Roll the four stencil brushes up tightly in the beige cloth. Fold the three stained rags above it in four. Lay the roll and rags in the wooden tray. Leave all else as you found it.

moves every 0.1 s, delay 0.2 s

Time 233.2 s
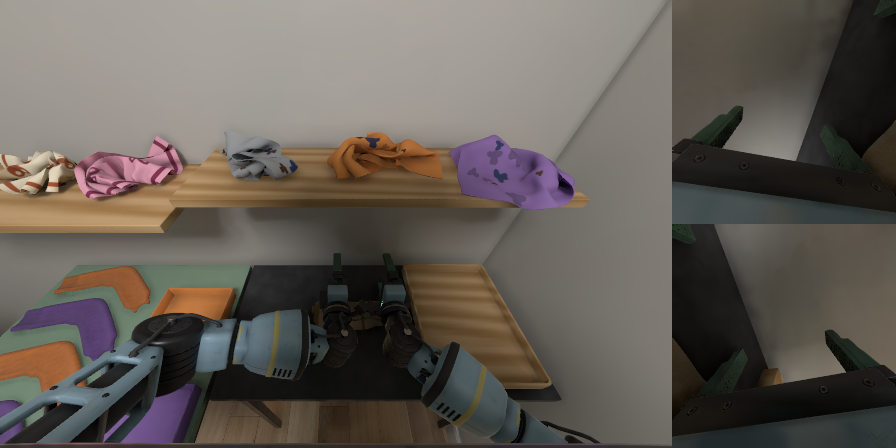C542 R535635351500514599500401514109e592621244 L503636351501514599500599486109e431600284 E500542

R500501506 L500501506
R500500505 L500501505
R500500505 L500501505
R500501506 L500501506
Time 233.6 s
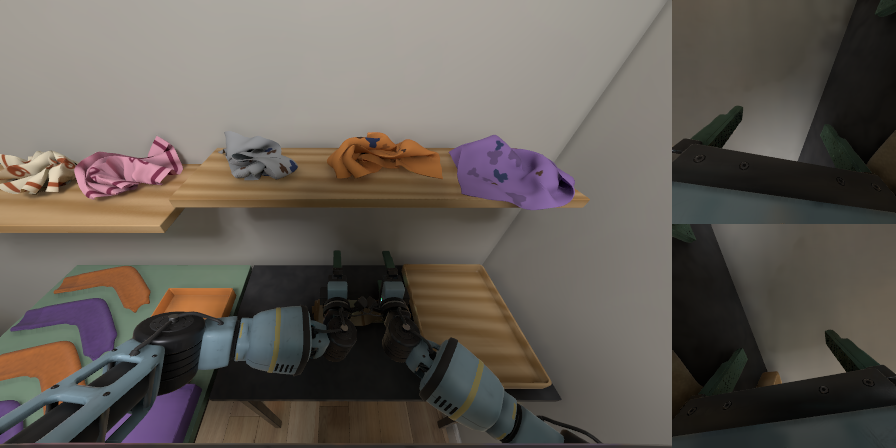C542 R535636353500514599500401514109e591620245 L503636353501514599500599486109e432600284 E500542

R500501506 L500501506
R500501506 L500501506
R500501506 L500501505
R500501506 L500501506
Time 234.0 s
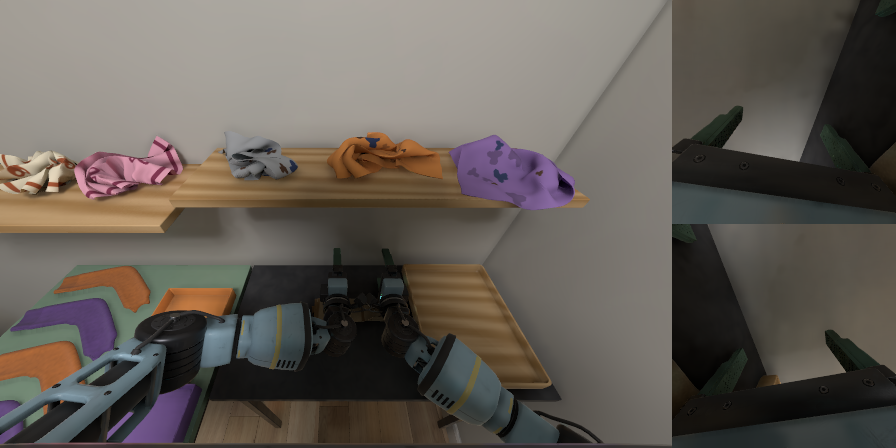C542 R535636355500514599500401514109e590620247 L503636356501514599499599486109e432599285 E500542

R500501506 L499502506
L500502504
R500500502 L500501502
hold
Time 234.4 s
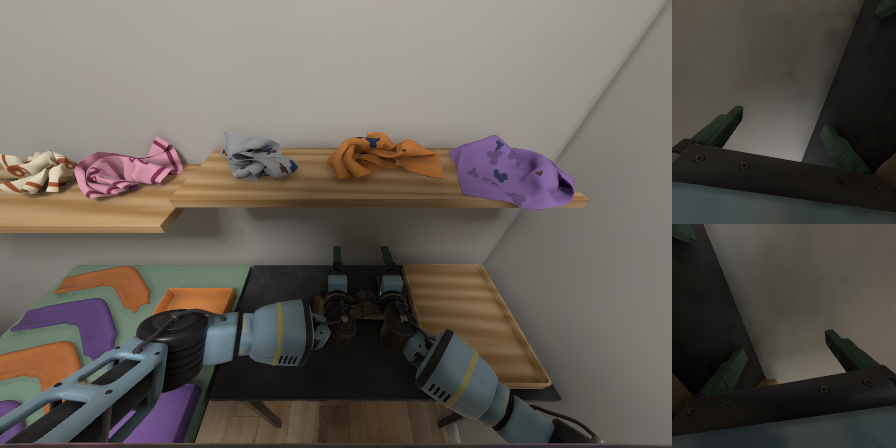C542 R535636358500514599500401514109e589620248 L503636358501514599500599486109e433599285 E500542

hold
hold
R500497500 L499498499
R500494499 L499494499
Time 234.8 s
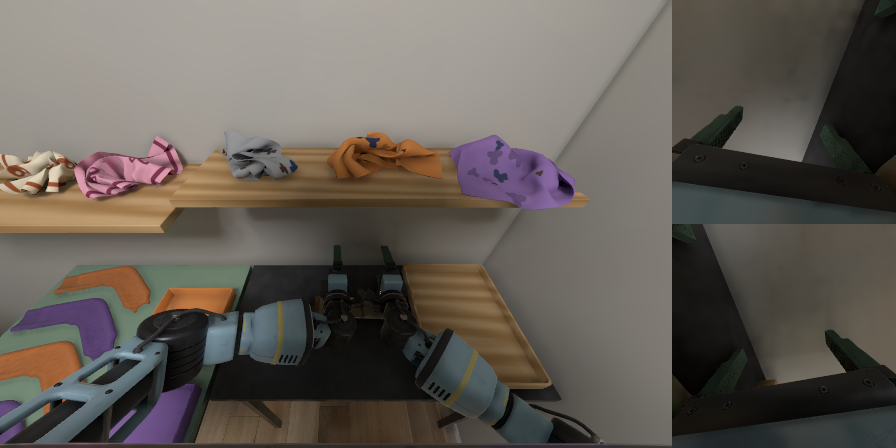C542 R535636358500514599500401514109e589620249 L503636358501514599499599486109e433599285 E500542

R500490499 L500490500
R500488499501501500500 L500487499
R501488497 L500487496
R500489493 L500489493
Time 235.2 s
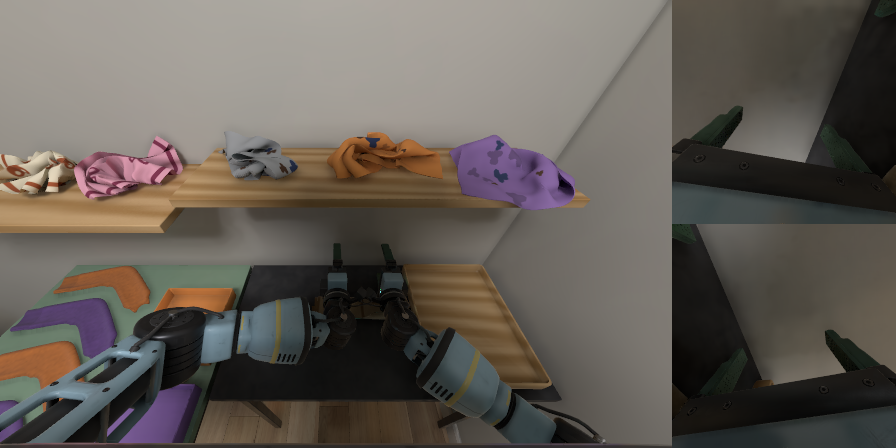C542 R535633358500514599500401514109e590620249 L503633358501514599499599486110e432598285 E500542

R500492486 L500492486
R500496479 L500495479
R499499474 L500499474e495504497
R499499472 L501500472e496504496
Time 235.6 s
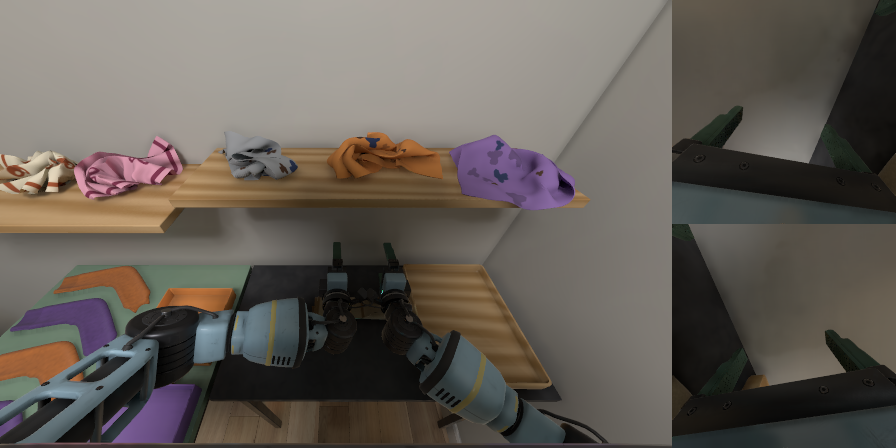C542 R535629353501513599500401513109e591620247 L503629353501514599499599486110e430597286 E500542

R500499472 L501499472e496506495
R500500473 L500500473e497506494
R499501478 L500501478
R499500484 L500500484
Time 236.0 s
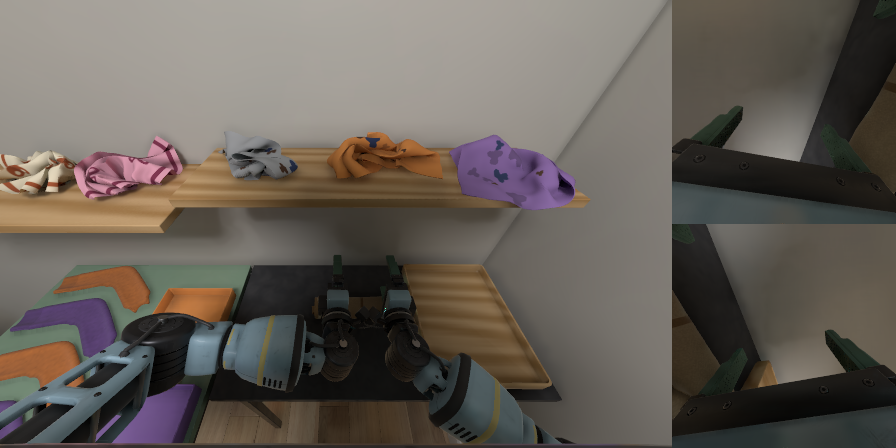C542 R535628341501514599500401514109e595621239 L503628341501514599499599486110e428599284 E500542

R500500492 L500501492
L500500498
hold
R500501500
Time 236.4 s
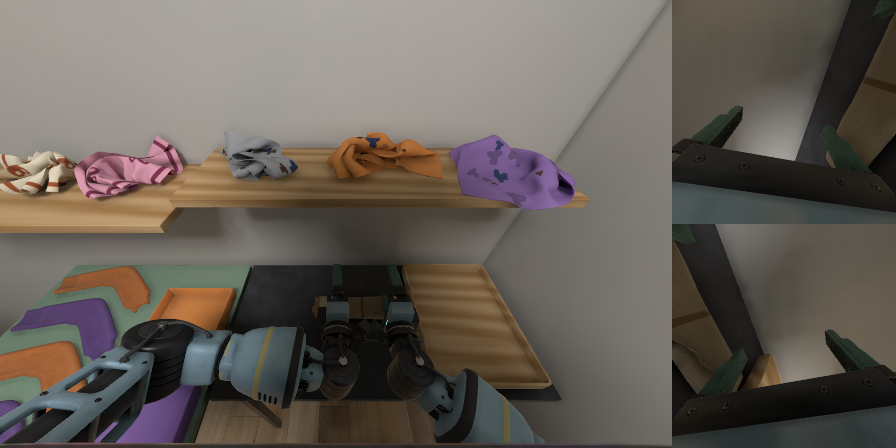C542 R535628335501513599500401513109e596621234 L503629335501513599499599487110e427602282 E500542

hold
R500502499 L500501499
R500503497 L500503497
R500505495 L500505495
R500506494 L500506494
R500507494 L500507494
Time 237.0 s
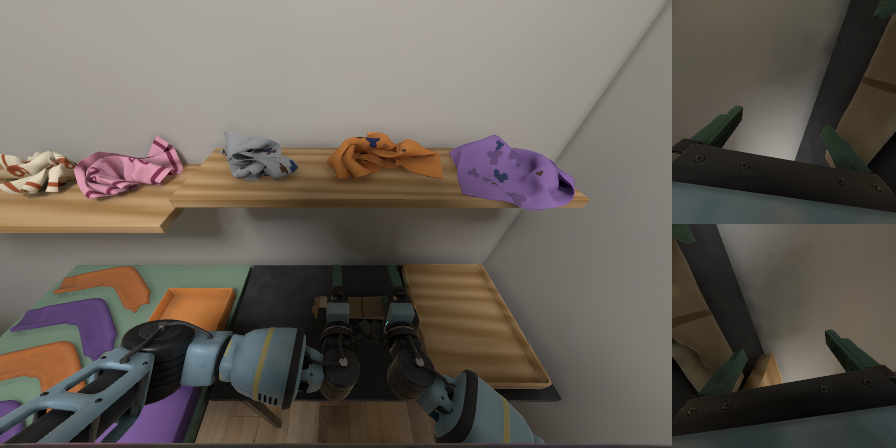C542 R535629335501513599500401513109e596621233 L503629335501513599499599487110e427602282 E500542

R500506494 L500507494
R500505495e503499499 L500505495
R500504496 L500503496
L500502498
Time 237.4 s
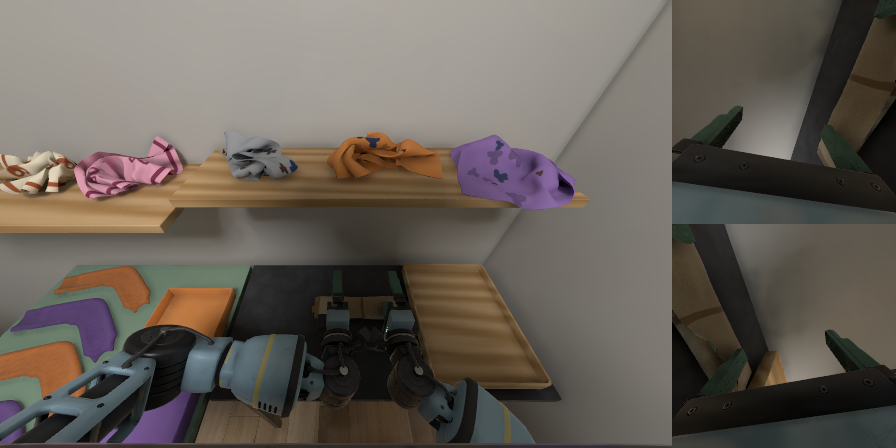C542 R535632332501513599500401513109e596622231 L503632332501513599500599487110e427604280 E500542

hold
hold
L500501500
R500501500 L500502500
hold
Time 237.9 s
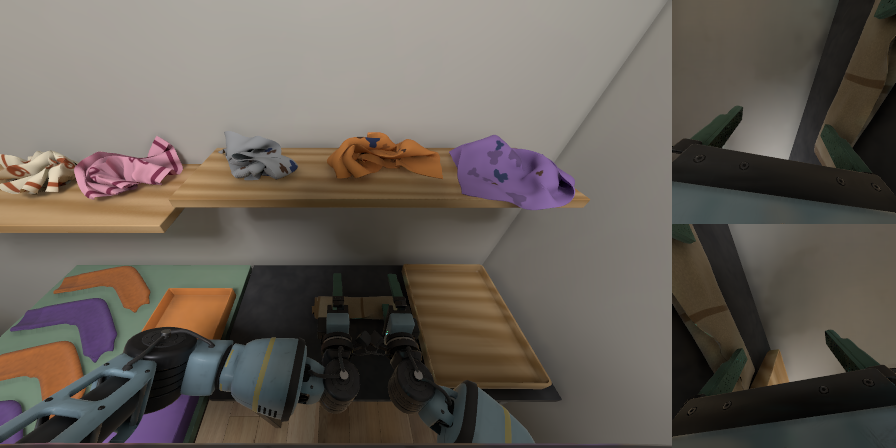C542 R535633331501513599500401513109e597621231 L503633331501513599499599487110e427604280 E500542

R500501500 L500502500
R500501500 L500502500
R500502500 L500502500
R500502501 L500502501
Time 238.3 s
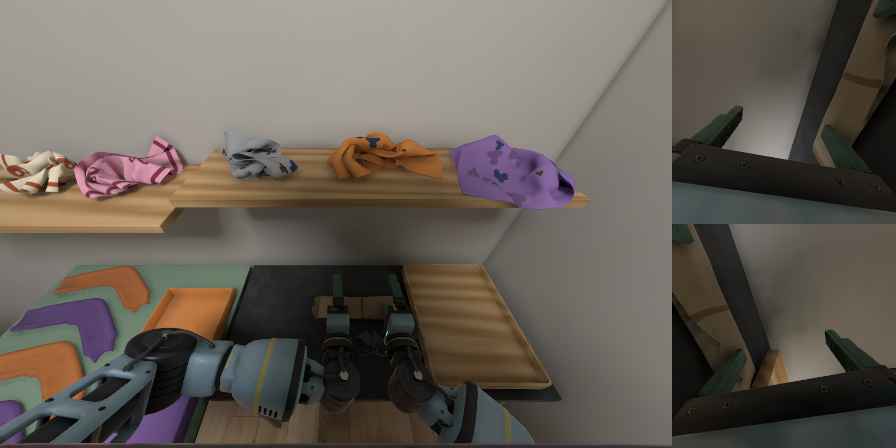C542 R535633331501513599500401513109e597621231 L503634331501513599499599487110e428604279 E500542

R500501503 L500502503
R500501505 L500502505
R500502506 L500502506
R500501506 L500502506
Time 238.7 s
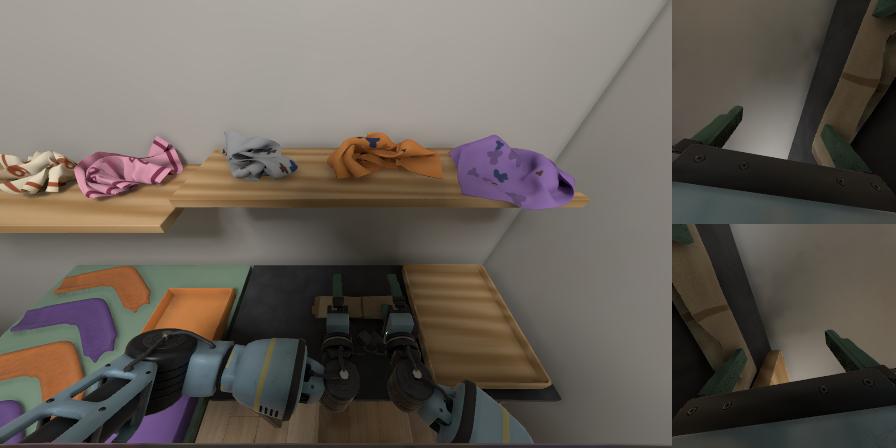C542 R535634332501513599500401513109e597622232 L503634332501513599500599487109e428604279 E500542

R500501506 L500502506
R500502506 L500502506
R500501506 L499502506
R500501506 L499502506
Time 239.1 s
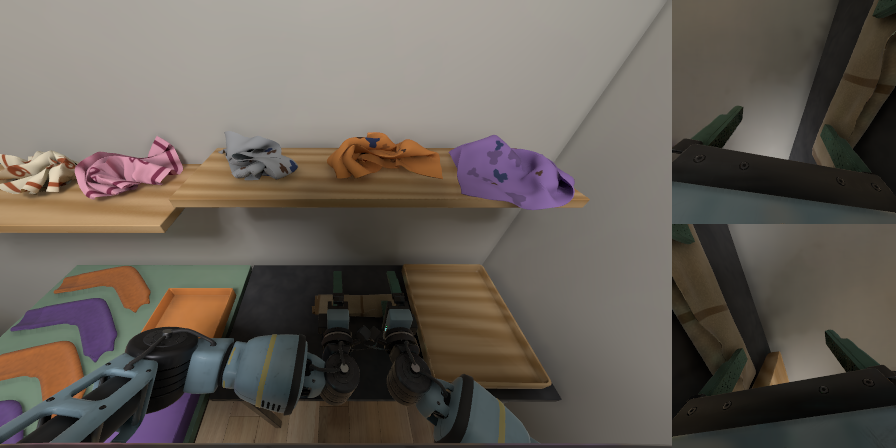C542 R535634335501513599500401513109e596622233 L503634335501513599500599487109e428604280 E500542

R500501506 L499502507
R500501506 L500502507
R500501506 L500501506
R500501506 L499501506
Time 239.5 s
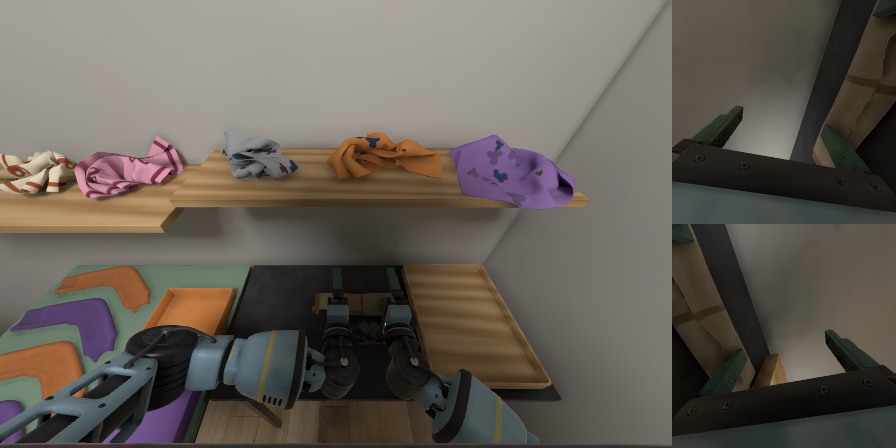C542 R535634337501513599500401513109e595622235 L503634338501513599500599487109e428604281 E500542

R500501506 L499502506
R500501506 L499501506
R500501506 L499501506
R500501506 L499502507
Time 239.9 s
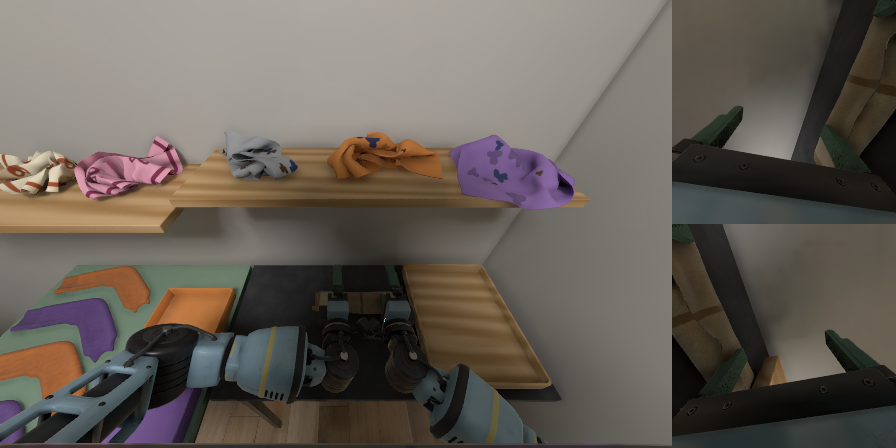C542 R535634339501513599500401513109e595622236 L503634340501513599500599487109e428603281 E500542

R500501506 L500501507
R500501506 L499501506
R500501506 L499502506
R499501506 L499501506500500500500
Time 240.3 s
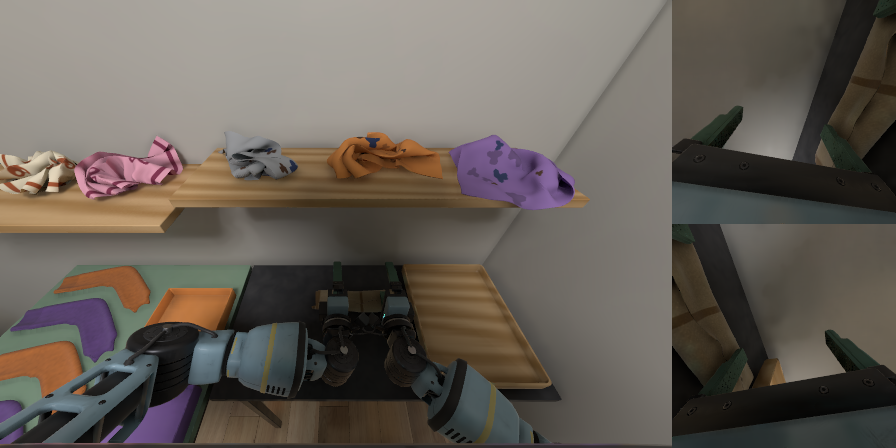C542 R535634342501513599500401513109e594621238 L503634342501513599500599487109e429603281 E500542

R499501506 L500501506
R500501506 L499502506
R500500506 L500501506
R500500506 L500501506
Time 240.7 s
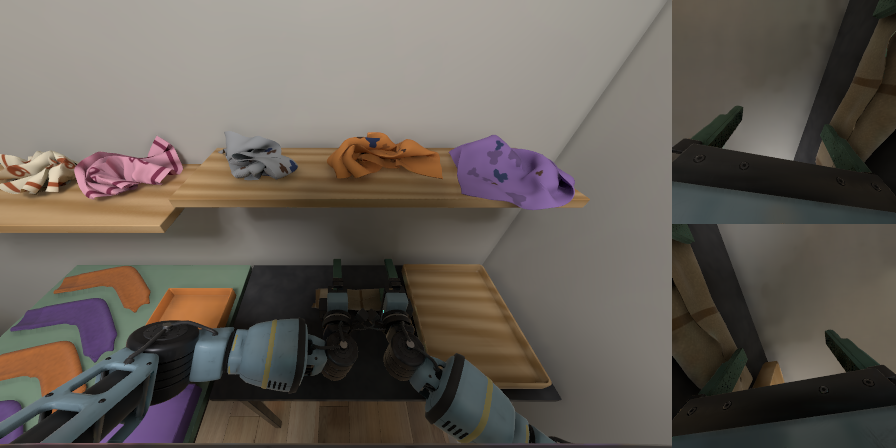C542 R535634344501513599500401513109e593621239 L503634345501513599500599487109e429602282 E500542

R500501506 L499502506
R500501506 L499502506
R500501506 L500502506
R500501505 L500502505
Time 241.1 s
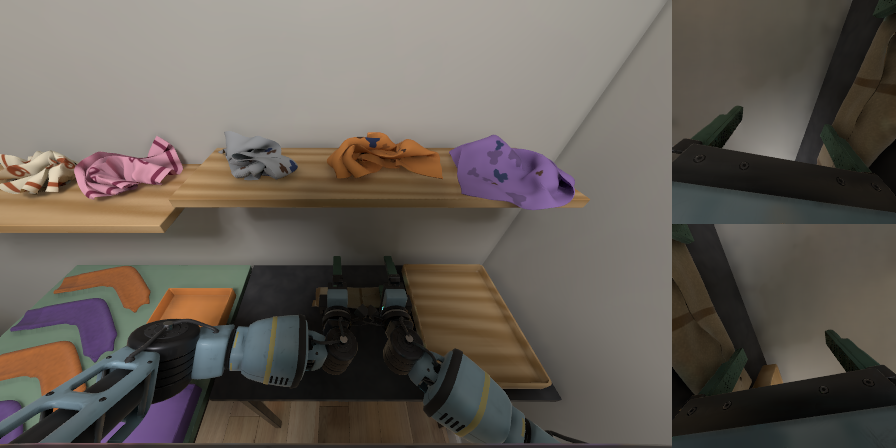C542 R535634347501513599500401513109e592621241 L503634347501513599500599487109e429602282 E500542

hold
hold
hold
hold
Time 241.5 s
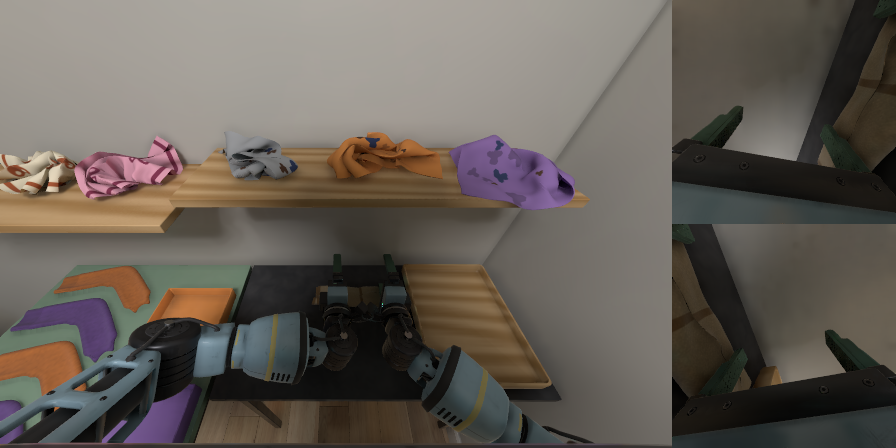C542 R535634349501513599500401513109e592621242 L503634349501513599500599487109e430601283 E500542

hold
R500500501 L499502501
R500501504499499500500 L499502504499500500500
R500501506 L499502506
R500501506 L499502506499500501500
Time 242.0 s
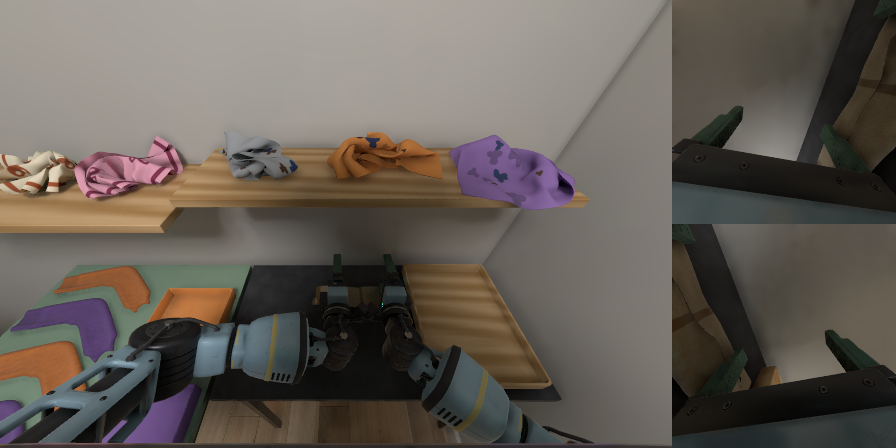C542 R535634349501513599500401513109e592621242 L503634349501513599500599487109e430601283 E500542

R500501505 L499502505
R500501505 L499502506
R500501506 L499502506
R500500506 L499502506
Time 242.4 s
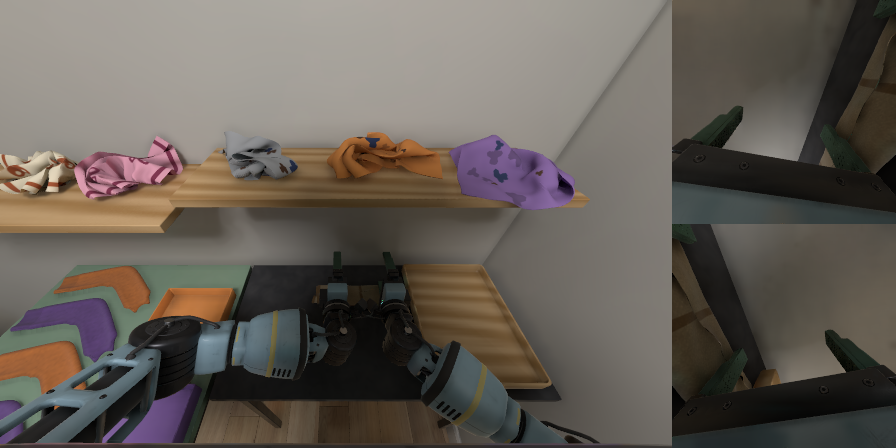C542 R535634351500514599500401514109e592621244 L503634351501514599500599486109e430601283 E500542

R500501506 L499502506
R500501506 L499502506
R500500506 L499502506
R500500506 L499502505
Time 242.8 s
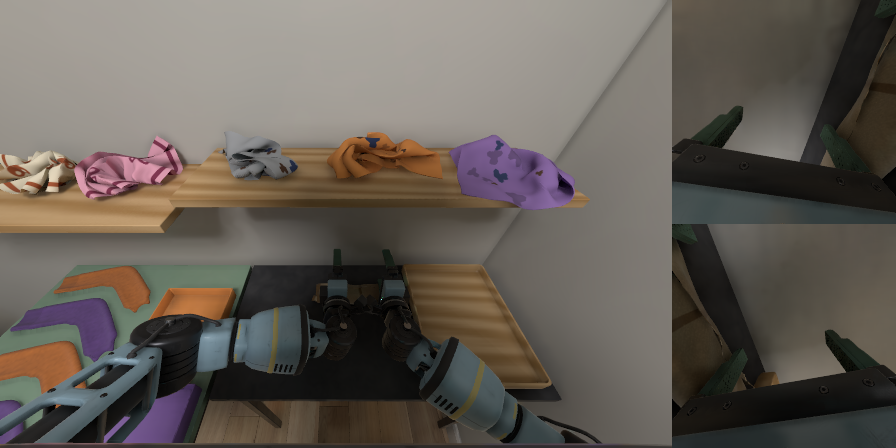C542 R535634353500514599500401514109e591620245 L503634353501514599500599486109e431600284 E500542

R500501506 L499502505
R500501506 L499501506
R501501506 L499502506
R501501506 L499502505
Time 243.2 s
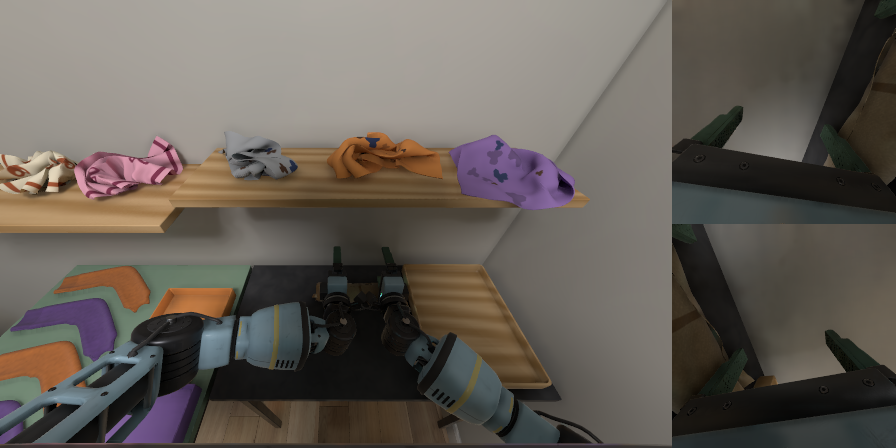C542 R535634356500514599500401514109e590620247 L503634356501514599500599486109e431600284 E500542

R500501505 L500502505
R500501505 L499501505
R500501505 L499501506
R500501506 L499502506
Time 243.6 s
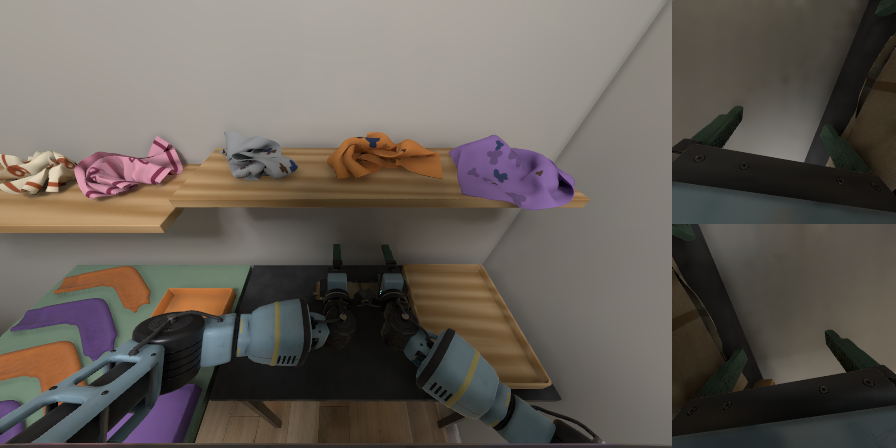C542 R535634358500514599500401514109e589620248 L503634358501514599500599486109e432600284 E500542

R500500506 L500502506
R500501505 L500501505
R499501505 L500501505
R499500506 L499501506
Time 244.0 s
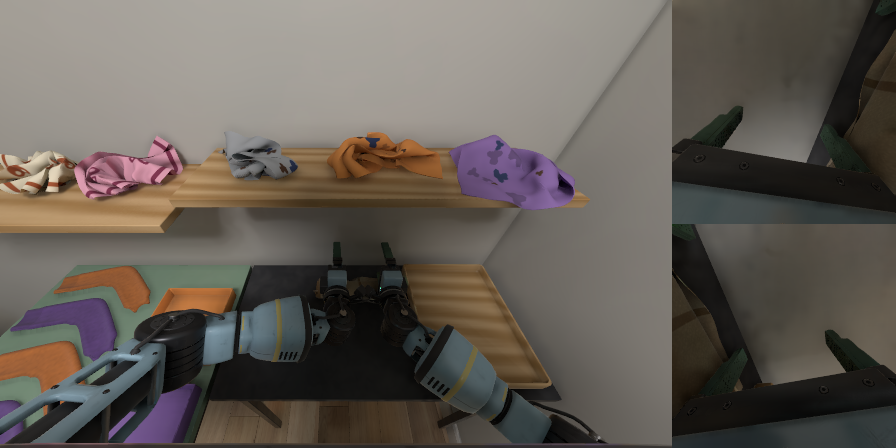C542 R535634360500514599500401514109e588620250 L503635361501514599499599486109e433599285 E500542

R500501506 L499501506
R501501506 L500501506
R500501505 L500502505
R500501505 L500502505
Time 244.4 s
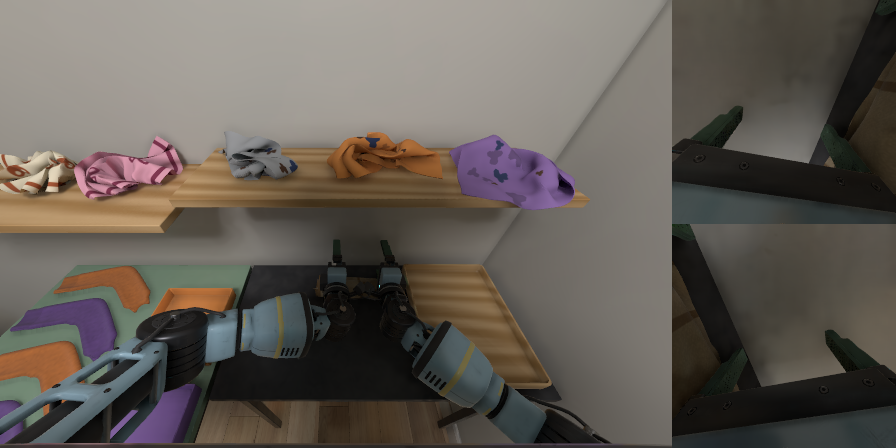C542 R535635363500514599500401514109e587619251 L503635363501514599499599486109e434599285 E500542

R500501504 L500502504
hold
hold
hold
